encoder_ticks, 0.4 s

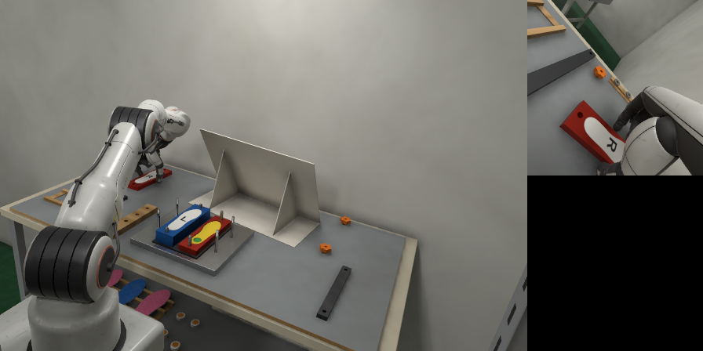R joints -22 60 48 25 59 -109, 779 421 36, 25 3 -97, 0 100 3, 41, tips 21 23 177, 21 110 178, 9 62 105, -14 57 94, -30 55 85. Torso joints 501. Base. Camera -344 -496 683, 85 34 -39, 42 -90 11
1792,2734,2593,2332,2716,813,41,21,23,177,21,110,178,9,62,105,-14,57,94,-30,55,85,501,0,0,2048

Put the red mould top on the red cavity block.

1793,2734,2594,2333,2716,812,18,22,38,175,22,97,177,9,62,103,-14,57,91,-30,55,82,501,0,0,2048
